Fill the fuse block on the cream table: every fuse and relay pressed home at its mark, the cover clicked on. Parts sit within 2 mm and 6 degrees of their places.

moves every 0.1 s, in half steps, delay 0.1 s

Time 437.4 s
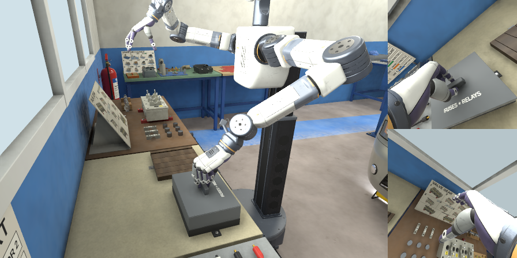C523 R445521548500600500402500482096t515488623i521606624m504606625r487607622l472604602e485505628 L511613414493600499596507529006t515466623i515436625m507455563r490457556l478458551e605519417

Lt500509501i500494500m500501507r500502506l501502505
Li500498500m500501504r500501504l500501503
L500496500m500501508r500503504l501502504
L500482500r500502503
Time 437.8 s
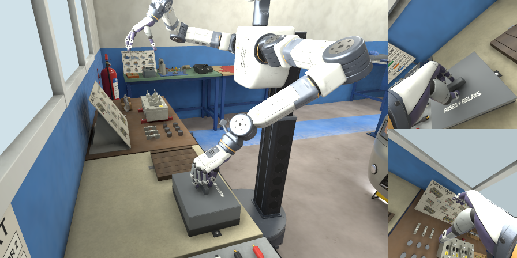C523 R445521548500600500402500482096t515488623i521606624m504606625r487607622l472604602e485505628 L511613414493600499596506529016t515475624i515431625m507456569r490460561l478460556e605518417

L502464500t501502500i500498500r500501503l501501503
L512450503i500498500l500500502
L521440507t500503500i500497500r500500502
L533438510502500500500m500500501r500500502l500500501
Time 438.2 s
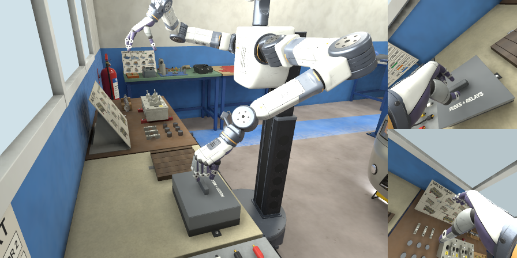C523 R445521548500600500402500482096t515488623i521606624m504606625r487607622l472604602e485505628 L513603415493600499596507529019t515477624i515429625m507456573r490461564l478461559e611514419

L538440511t500507500i500493500r500499501
L540450512t500513500i500487500r500499501
L538462513500500500500
L536474513
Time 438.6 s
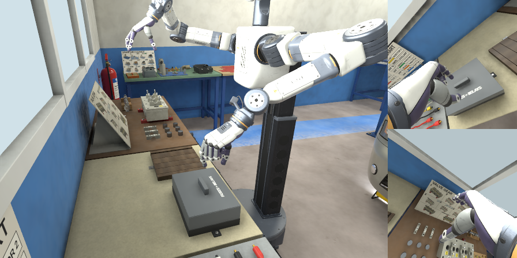C523 R445521548500600500402500482096t515488623i521606624m504606625r487607622l472604602e485505628 L521593417493600499595507529036t515488625i515418625m507457574r490460566l479461559e620506423

L531484509
L517494506
L506500501
hold
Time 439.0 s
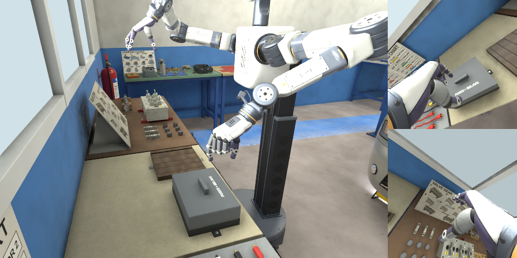C523 R445521548500600500402500482096t515488623i521606624m504606625r487607622l472604602e485505628 L526590418493600500595507529040t515491624i515416625m507457574r490460566l479461560e624503426

hold
hold
hold
hold
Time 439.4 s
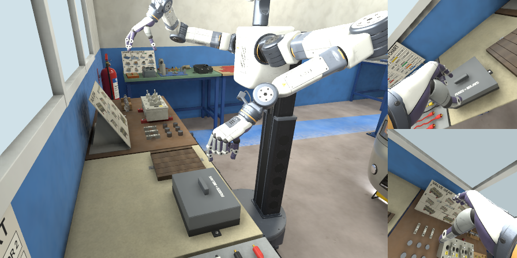C523 R445521548500600500402500482096t515488623i521606624m504606625r487607622l472604602e485505628 L526591418493600500595507529040t515491624i515416625m507457574r490460566l479461560e624503426

hold
hold
hold
hold
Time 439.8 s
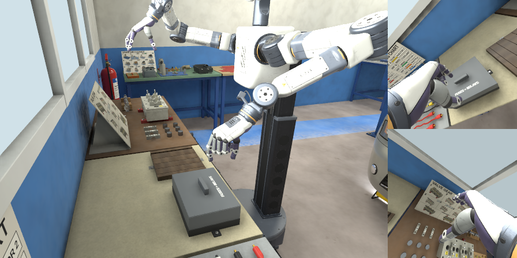C523 R445521548500600500402500482096t515488623i521606624m504606625r487607622l472604602e485505628 L525591418493600500595507529040t515491624i515416625m507457574r490460566l479461560e624503426

done
